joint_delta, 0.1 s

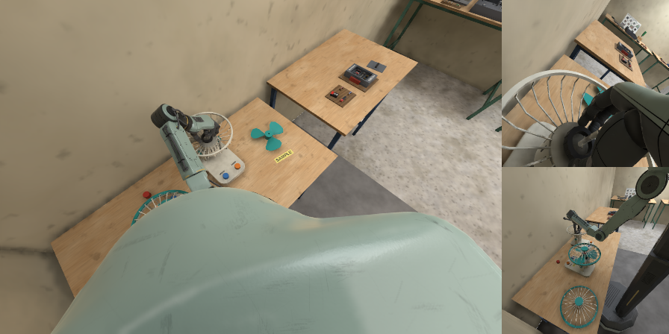R joints -7 27 84 -38 -102 71, 675 -52 182, 0 0 -100, 25 -97 0, 50, tips 19 21 149, 31 91 150, 8 91 150, -14 52 67. Torso joints 694. Base. Camera 89 -26 915, 42 -19 -89, -40 -92 0

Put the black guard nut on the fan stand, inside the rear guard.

R513461562537562373506t500496500i500503500m500504500r500500500 B500500500
